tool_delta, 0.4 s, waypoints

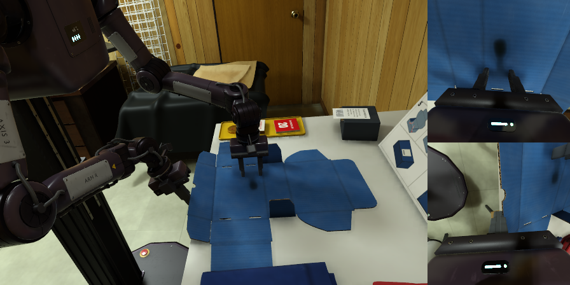R -161 585 617, 41 91 -3, 91 -42 -5, 0. L 33 590 718, 0 100 0, -100 0 6, 44. Base. Camera 1405, -8 54 84, 99 15 0

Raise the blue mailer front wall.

R501545483501500500501 L499503507500500500501
